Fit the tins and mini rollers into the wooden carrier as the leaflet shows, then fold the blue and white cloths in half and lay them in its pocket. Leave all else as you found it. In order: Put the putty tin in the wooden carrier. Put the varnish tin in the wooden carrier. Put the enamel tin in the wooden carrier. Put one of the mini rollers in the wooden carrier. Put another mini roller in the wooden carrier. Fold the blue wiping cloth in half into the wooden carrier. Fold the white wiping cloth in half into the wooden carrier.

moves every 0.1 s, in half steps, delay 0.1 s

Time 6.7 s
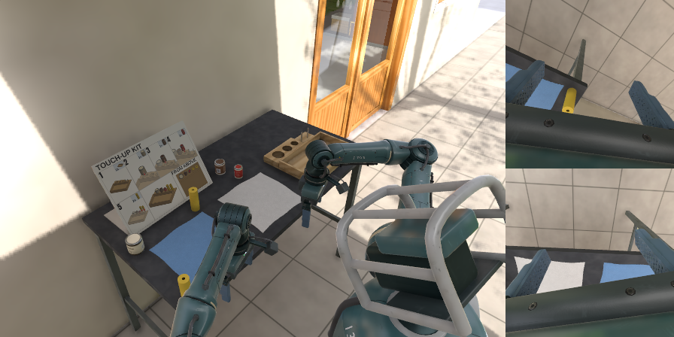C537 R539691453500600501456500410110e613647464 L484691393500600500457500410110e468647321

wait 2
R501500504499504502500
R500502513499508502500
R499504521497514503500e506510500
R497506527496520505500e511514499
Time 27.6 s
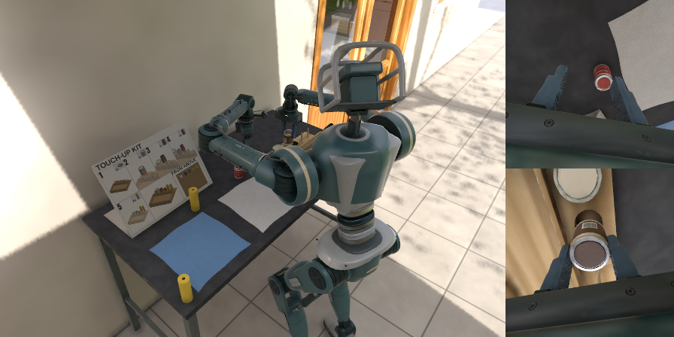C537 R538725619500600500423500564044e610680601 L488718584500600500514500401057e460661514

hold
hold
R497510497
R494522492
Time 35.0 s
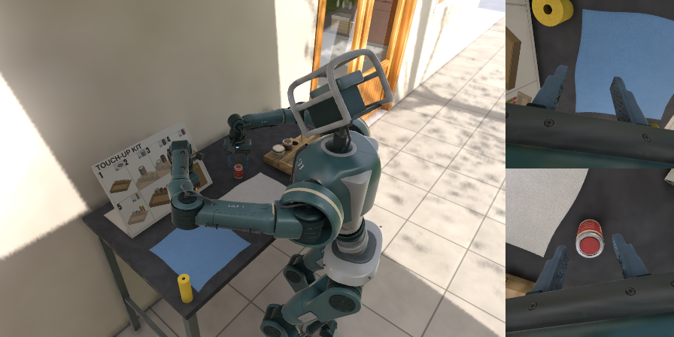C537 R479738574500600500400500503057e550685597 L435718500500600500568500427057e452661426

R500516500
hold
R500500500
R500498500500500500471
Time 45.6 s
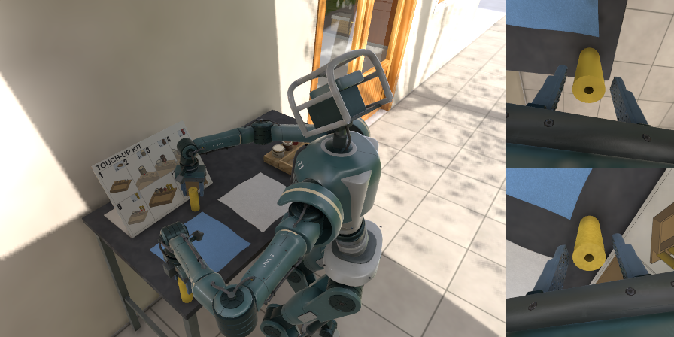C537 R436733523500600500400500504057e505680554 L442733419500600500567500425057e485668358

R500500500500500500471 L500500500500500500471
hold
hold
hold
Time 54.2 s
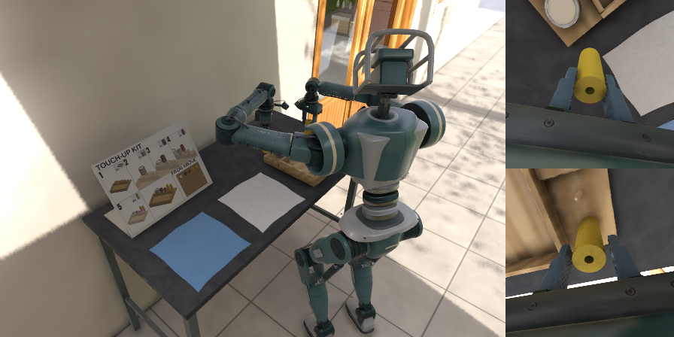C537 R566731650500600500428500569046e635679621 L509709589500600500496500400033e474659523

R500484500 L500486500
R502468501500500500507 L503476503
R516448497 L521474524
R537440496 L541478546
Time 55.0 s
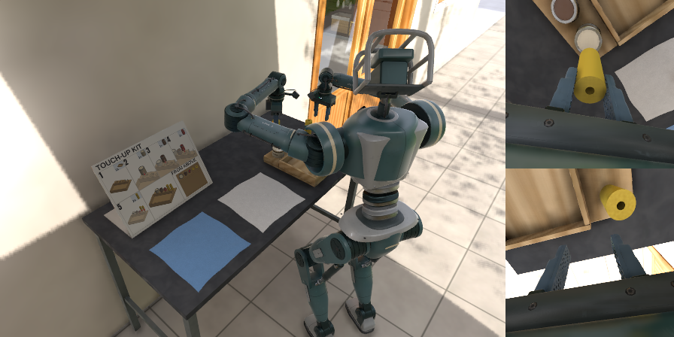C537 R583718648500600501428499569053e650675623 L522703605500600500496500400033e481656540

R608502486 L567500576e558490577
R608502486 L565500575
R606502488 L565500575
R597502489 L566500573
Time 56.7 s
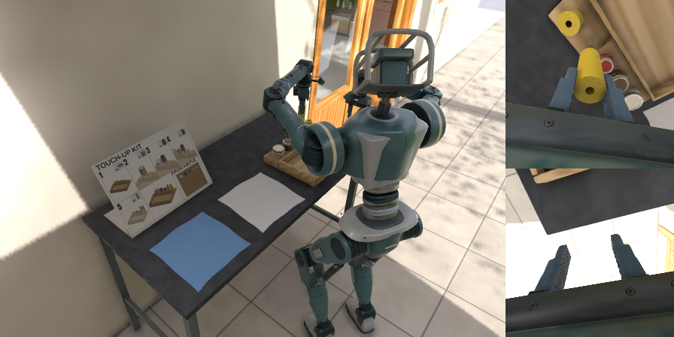C537 R621719643500600500428500569053e689676615 L553705639500600500496500400033e517656574

L511548499
L504540499
L500538500
L500544500
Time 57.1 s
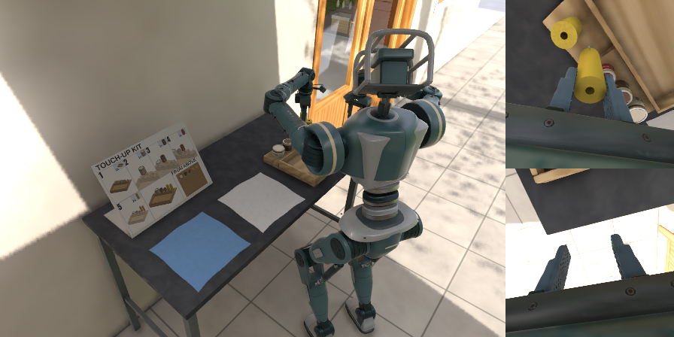C537 R621719643500600500428500569053e689676615 L556714639500600500496500400033e517659574

L500552500
L499554502
L500548500
L500534500
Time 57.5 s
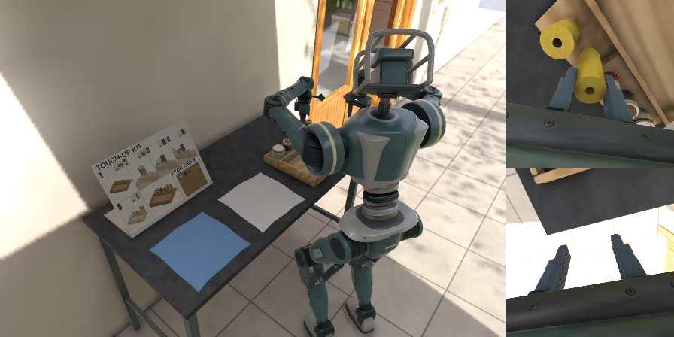C537 R621719643500600500428500569053e689677615 L555725639500600500496500400033e517665575

L500520500
hold
hold
hold
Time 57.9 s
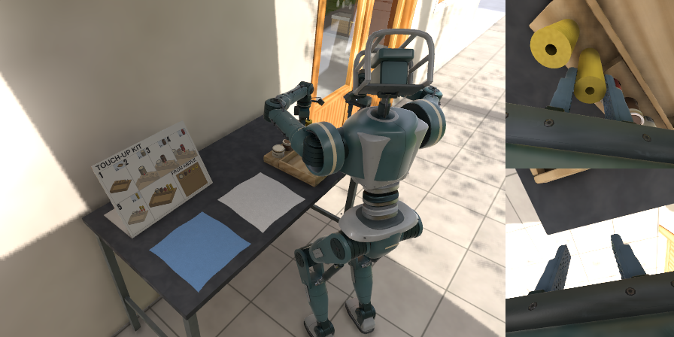C537 R621719643500600500428500569053e689676615 L555730639500600500496500400033e517668575

L500506500500500500513
hold
hold
hold
R494500498500502500500 L500490500
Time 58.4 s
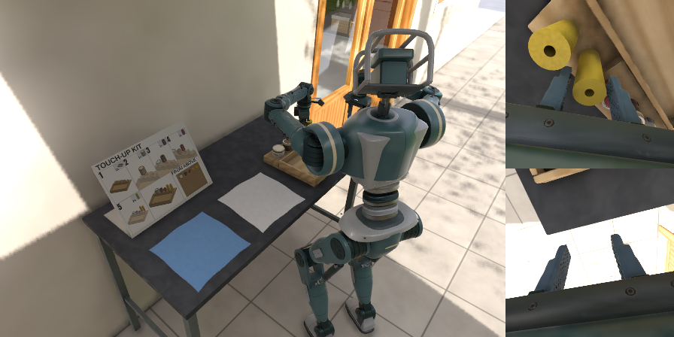C537 R621719643500600500428500569053e689677615 L556731639500600500496500400046e517668575

R483500494500508500500 L500478500
R466500488500516500500 L496460501500500500507
R445500481500526500500 L488440498e490464492
R431500474500532500500 L466444495500504500500e474464483
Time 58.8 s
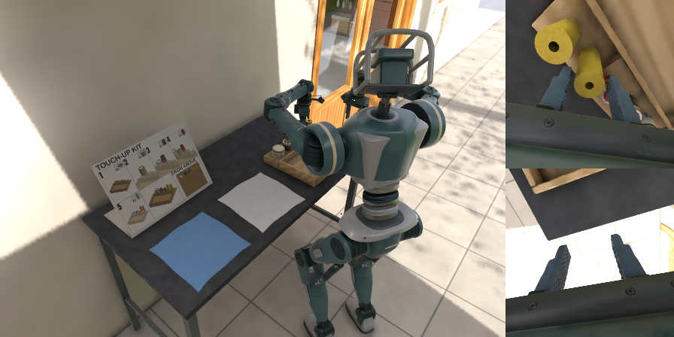C537 R617719642500600500432500574053e686677616 L555726639500600500496500400050e517666575

R425500472500536500500 L430472489500506500500e455484476
R422500473500536500500 L410494486500508500500e443500468
R424500474500534500500 L411500488500508500500e450500468
R438500477500528500500e446494511 L427502490500506500500
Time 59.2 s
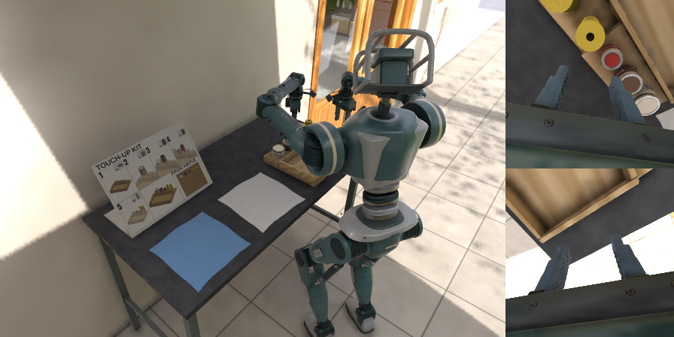C537 R600719636500600500454500589053e673678621 L542718637500600501492501400053e508662570

R460500486500520500500e466484507 L452500492500504500500
R479500493500512500500 L474500495
R492500497 L492500499500502500500
hold
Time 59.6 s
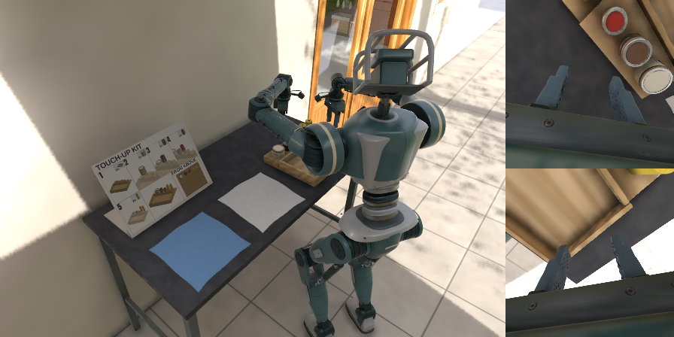C537 R590719632500600500469500595053e664676623 L530718635500600501489501401053e502662565

L500500500
hold
B500501502
B500502508
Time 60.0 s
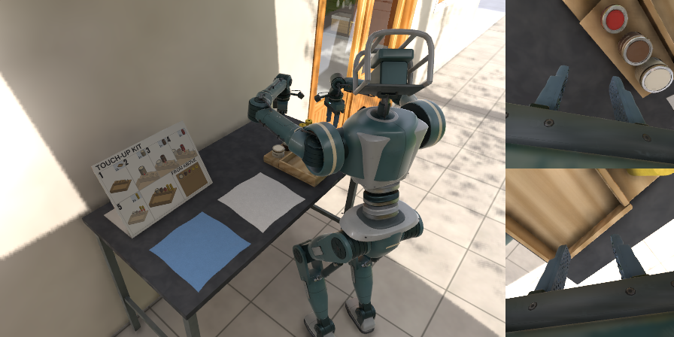C537 R590719632500600500469500595053e664676623 L530718635500600501488501401053e502662565

B500505518
B500508527
B499510536
B499512544
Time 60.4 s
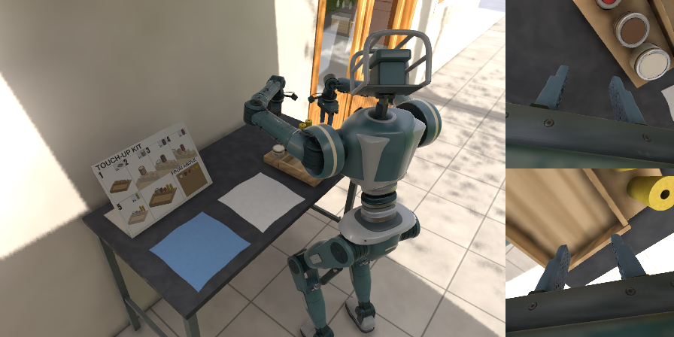C537 R580719630500600500463500593053e656676625 L520718629500600501495501400053e497662559

B499514551
B499516557
B499517564
B499519569
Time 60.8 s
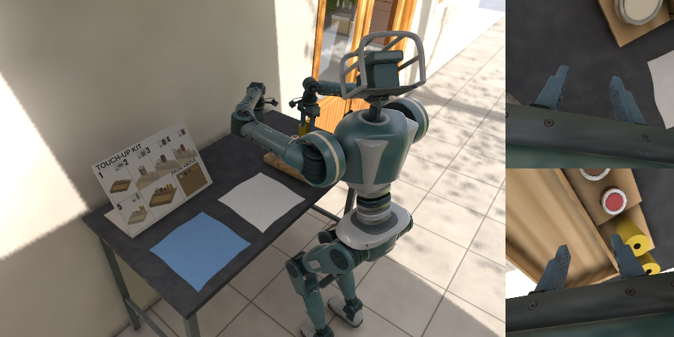C537 R556719621500600500448500586053e633676628 L496718610500600501511501401053e486662539

B498520573
B498521577
B498522579
B498522579
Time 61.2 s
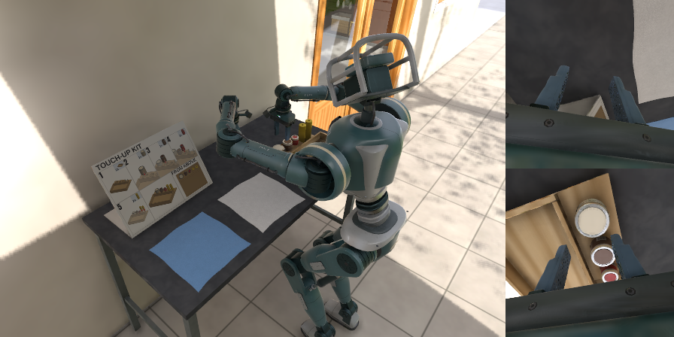C537 R524719602500600500430500571053e599676627 L469718578500600501534501406053e476662507

B498521579
B498521579
B498521575
B498520573
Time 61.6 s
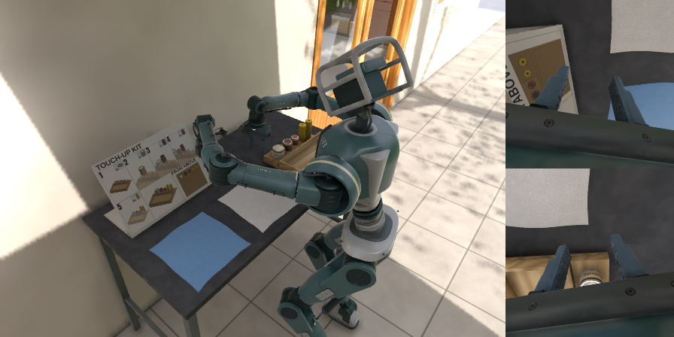C537 R497719575500600500415500552053e563676617 L449718538500600501556501417053e473662471

B498519569
B499517563
B499516557
L499500502498500499500 B499514551
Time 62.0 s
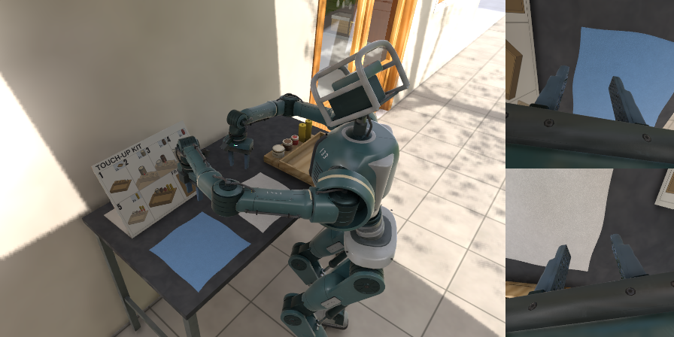C537 R479719547500600500406500534053e534676601 L440718501500600501572501430053e477662439

B499512543
B500509534
B500507526
B500505518
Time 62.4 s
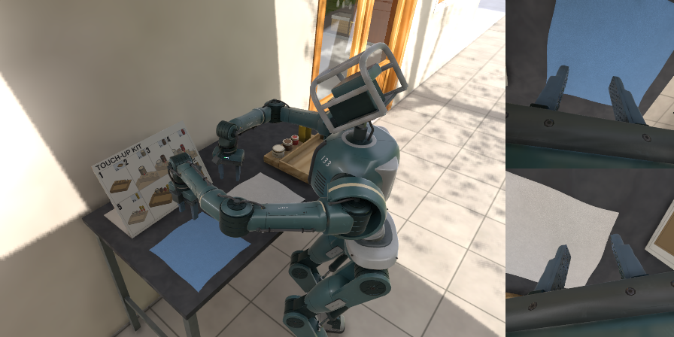C537 R472719529500600500402500522053e518676588 L439718478500600500580500440053e484662420

B500502508
hold
hold
hold
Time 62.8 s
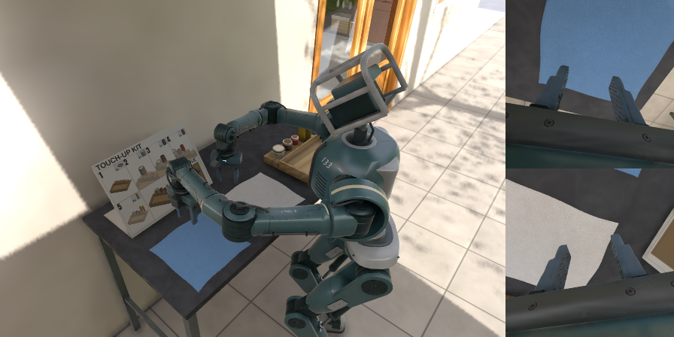C537 R470719526500600500402500519053e514676585 L439718474500600500581500441053e486662416

R501500498
hold
hold
R497500490500504500500 L494500485500502500500
R495500477500510500500 L488500468
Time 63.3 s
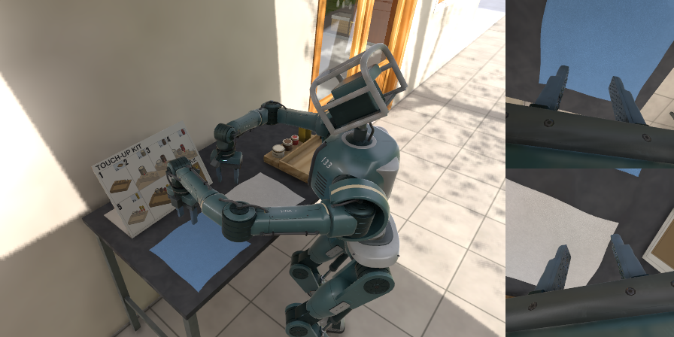C537 R470719525500600500402500519053e514676585 L439718474500600500581500441053e486662416

R492500455500520500500 L478502442500506500500
R489500439500528500500 L468508421500508500500
R486500430500532500500 L464526414500508500500
R485502427500534500500 L470548422500510500500
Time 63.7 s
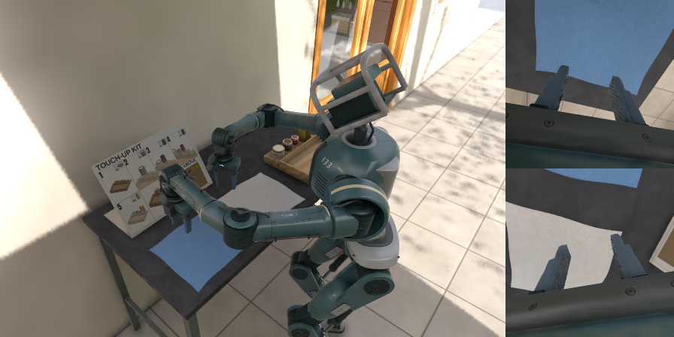C537 R469719516500600500406500533053e510676578 L434719462500600500579500438053e487663409

R486508430500534500500 L479568444e505530480
R488518437500534500500 L486578468e502530494
R491532446499530502500 L494562487
R491546452499524502500 L499542497
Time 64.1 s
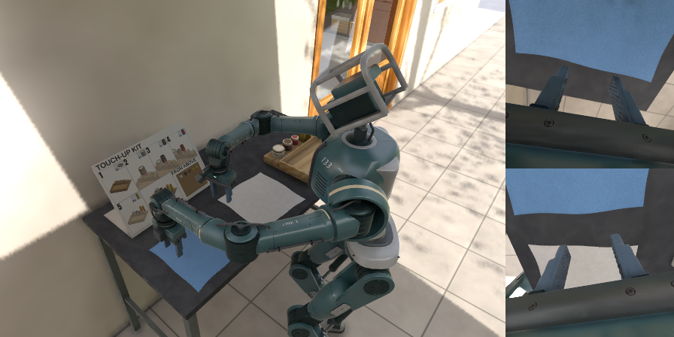C537 R465721501501600500418500557053e504677564 L428733450500600500576500435053e488669405

R493562464500512500500 L500520500
R495572477 L500506500
R498560489
R499536497
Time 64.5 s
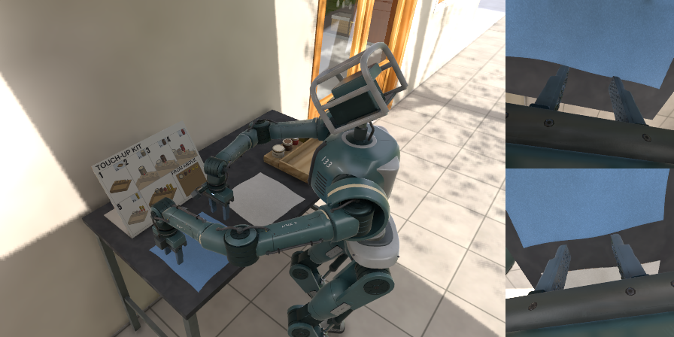C537 R464734493501600500424500565053e503683557 L428738449500600500576500435053e488672405

R500516500
R500504500
hold
hold
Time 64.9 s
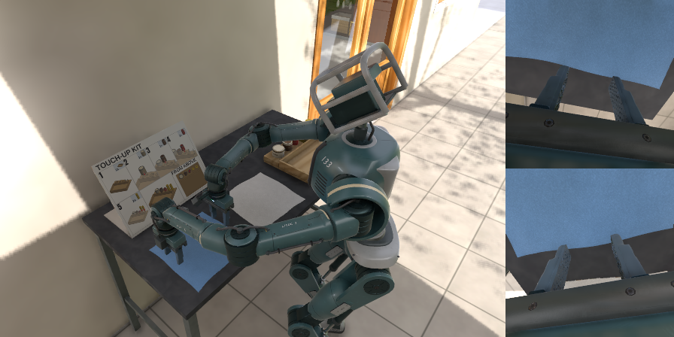C537 R464739493500600500424500565053e503685556 L428738449500600500576500435053e488672405

R502510501 L501510498
R504522499 L503522499
R505536498 L503536499
R505542498 L503540499
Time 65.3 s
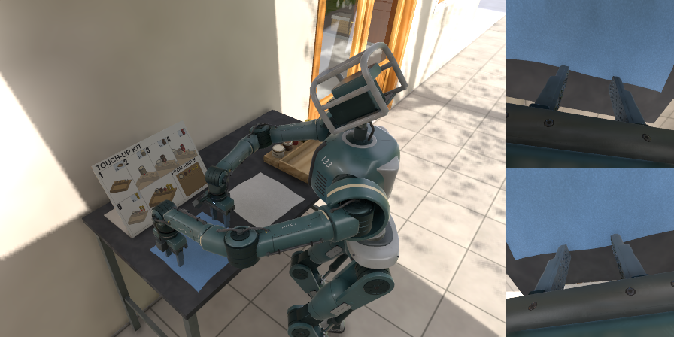C537 R464742492500600500424500565053e504686556 L429742449500600500576500435053e488673405

R503536499 L503538499
R502528501500502500500 L501530498
R500524500 L501524498
R500518500 L500518500
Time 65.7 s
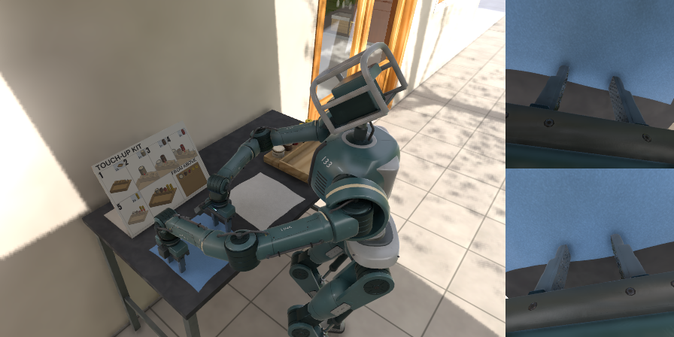C537 R465750492500600500425500566053e504690556 L429749448500600500576500435053e488677406

R500510500
R500512500
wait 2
R500512500500500500490 L499510502500502500490
R500512500500500500490 L499512502500502500490
